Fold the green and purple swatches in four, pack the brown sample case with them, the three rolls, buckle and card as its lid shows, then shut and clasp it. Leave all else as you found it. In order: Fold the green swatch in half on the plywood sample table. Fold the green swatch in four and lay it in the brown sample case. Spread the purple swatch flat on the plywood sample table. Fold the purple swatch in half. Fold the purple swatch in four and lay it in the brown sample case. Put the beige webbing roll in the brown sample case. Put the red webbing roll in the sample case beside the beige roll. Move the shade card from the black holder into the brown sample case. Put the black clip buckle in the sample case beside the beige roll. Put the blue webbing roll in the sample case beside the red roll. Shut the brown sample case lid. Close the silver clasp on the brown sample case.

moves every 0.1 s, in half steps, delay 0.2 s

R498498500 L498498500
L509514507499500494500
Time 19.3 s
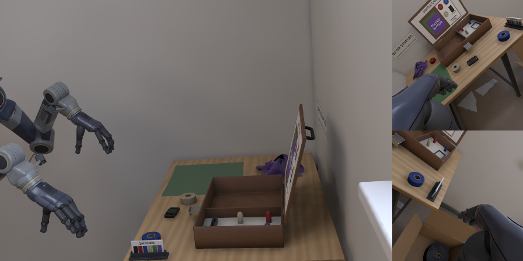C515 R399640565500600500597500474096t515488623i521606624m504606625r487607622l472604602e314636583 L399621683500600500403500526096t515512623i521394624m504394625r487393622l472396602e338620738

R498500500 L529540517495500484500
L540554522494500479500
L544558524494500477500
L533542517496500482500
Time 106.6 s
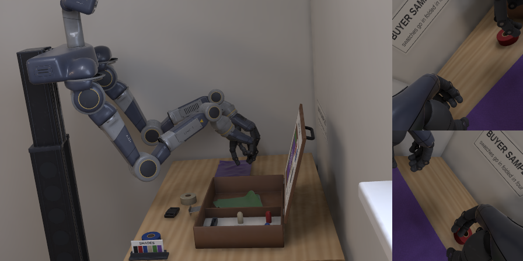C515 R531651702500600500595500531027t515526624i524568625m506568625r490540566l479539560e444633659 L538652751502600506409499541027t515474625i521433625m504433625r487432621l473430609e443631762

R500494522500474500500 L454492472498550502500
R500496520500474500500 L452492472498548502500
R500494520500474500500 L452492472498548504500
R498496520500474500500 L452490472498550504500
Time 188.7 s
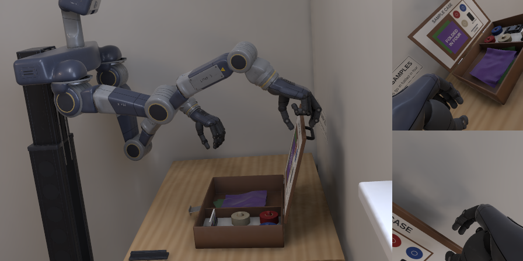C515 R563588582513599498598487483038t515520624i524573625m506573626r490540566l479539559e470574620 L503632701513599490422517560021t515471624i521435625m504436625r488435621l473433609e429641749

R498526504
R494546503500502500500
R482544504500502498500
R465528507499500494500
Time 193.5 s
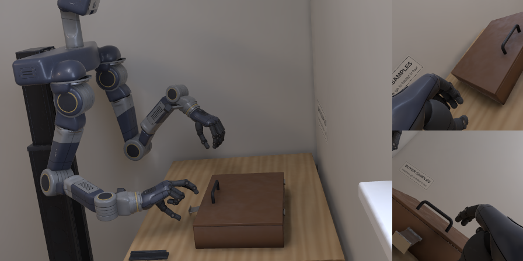C515 R479650615577561516560421512085t515497624i524596625m506597625r490540566l479539559e371636655 L503632701513599489422517560021t515471624i521435625m504436625r488435621l473433609e429641749

R499504578503484494500
R503514554500488496500
R508524529
R505518510
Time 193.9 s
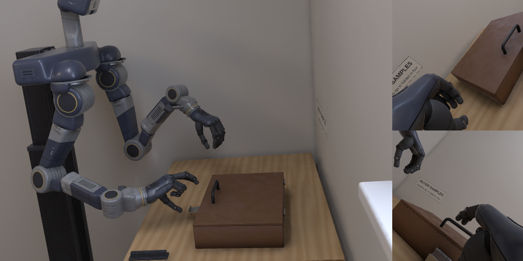C515 R479651634577558526555418518088t515495624i524598625m506598625r490540566l479539559e365633656 L503632701513599489422517560021t515471624i521435625m504436625r488435621l473433609e429641749

Re501500492
hold
hold
R510514499
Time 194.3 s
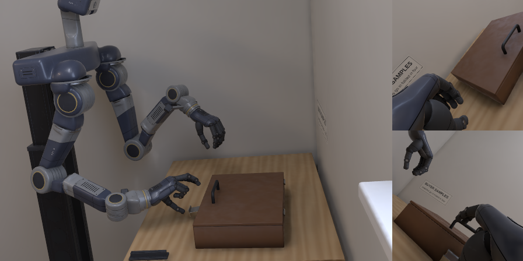C515 R480654638577557528554418519088t515495624i524598625m506598625r490540566l479539559e365633655 L503632701513599489422517560021t515471624i521435625m504436625r488435621l473433609e429641749

R520528498
R526524496
R524510496
R518494498
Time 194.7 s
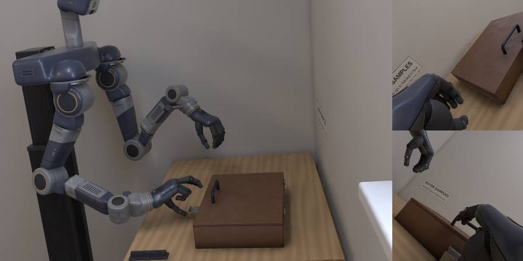C515 R483658637577557528554418519088t515495624i524598625m506598625r490540566l479539559e367635655 L503632701513599489422517560021t515471624i521435625m504436625r488435621l473433609e429641749

R512480497
R508472497
R508468499500500498500t498504501
R510462499t496508502
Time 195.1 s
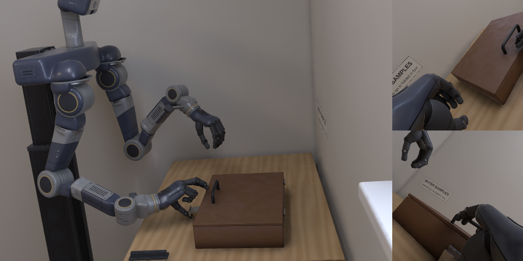C515 R487658637577558528554418519092t516491624i524598625m506598625r490540566l479539559e371636654 L503632701513599489422517560021t515471624i521435625m504436625r488435621l473433609e429641749

R514460497t495511502
R516466497t497509502
R518470498t498506501
R520476498
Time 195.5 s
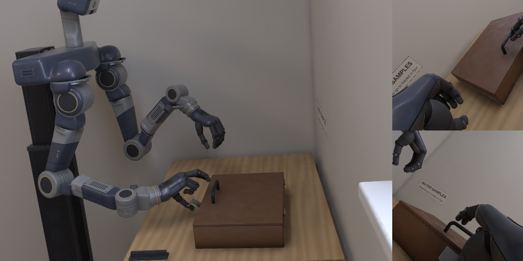C515 R489650636577557528554418519089t515494624i524598625m506598625r490540566l479539559e372637653 L503632701513599489422517560021t515471624i521435625m504436625r488435621l473433609e429641749

R520482498t499501500
R516488497
R510494499t500500499
R506498499
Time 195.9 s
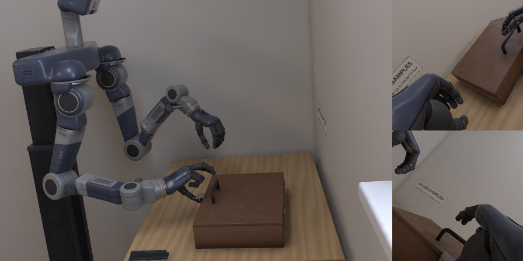C515 R494645635577557528554418519085t514498625i524598625m506598625r490540566l479539559e377639652 L503632701513599489422517560021t515471624i521435625m504436625r488435621l473433609e429641749

Rt499502500
Rt499502501
hold
hold
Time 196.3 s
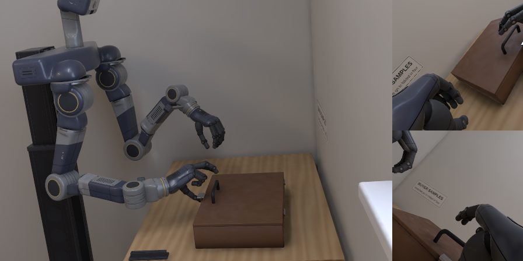C515 R495645635577557528554418519089t516495624i524598625m506598625r490540566l479539559e378639652 L503632701513599489422517560021t515471624i521435625m504436625r488435621l473433609e429641749

hold
R479498506
R459496507500500500500t498503501
R446488493497504506500t499501500
R442476475497508512500t500499500e453480506
R439464459496514518500t501498499
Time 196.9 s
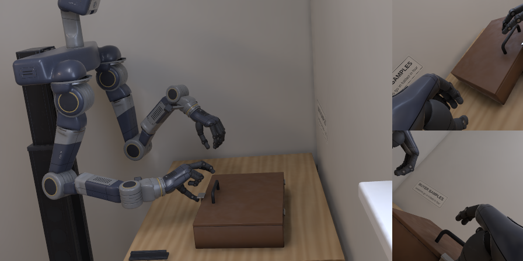C515 R492645635577557528554418519086t514497625i524598625m506598625r490540566l479539559e374637652 L503632701513599489422517560021t515471624i521435625m504436625r488435621l473433609e429641749

R438456447496518524500
R439452441494518526500
R441452443494518526500
R441452443494520524500
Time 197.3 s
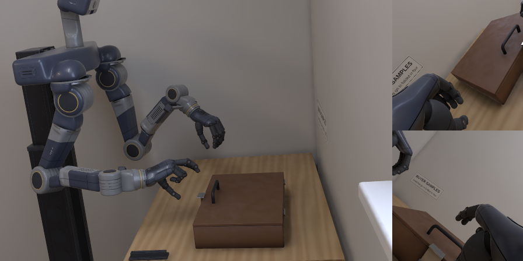C515 R477637625570570517568428515088t515495624i524598625m506598625r490540566l479539559e364633655 L503632701513599489422517560021t515471624i521435625m504436625r488435621l473433609e429641749

R442456445496518524500
R465474467499510516500
R489492489499504506500
R498498500
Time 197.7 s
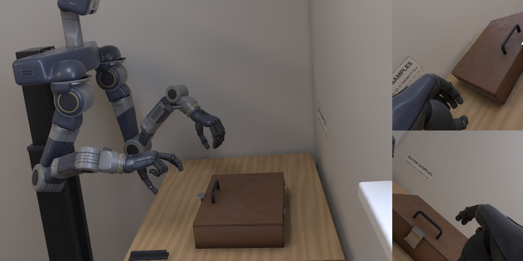C515 R465628613559580506580441508088t515495624i524598625m506598625r490540566l479539559e366634655 L503632701513599489422517560021t515471624i521435625m504436625r488435621l473433609e429641749

hold
hold
hold
hold
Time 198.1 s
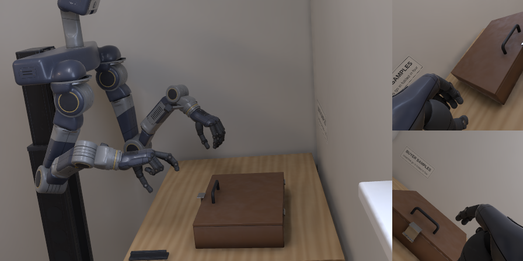C515 R464627612557582505582443507088t515495624i524598625m506598625r490540566l479539559e367634655 L503632701513599489422517560021t515471624i521435625m504436625r488435621l473433609e429641749

hold
hold
hold
hold
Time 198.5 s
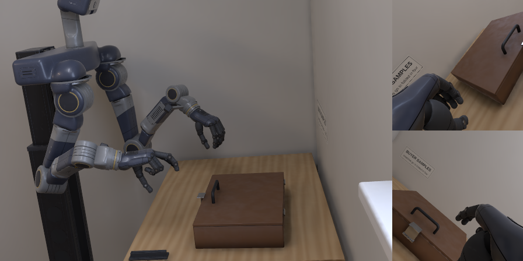C515 R464627612557582505582443507088t515495624i524598625m506598625r490540566l479539559e367634655 L503632701513599489422517560021t515471624i521435625m504436625r488435621l473433609e429641749

hold
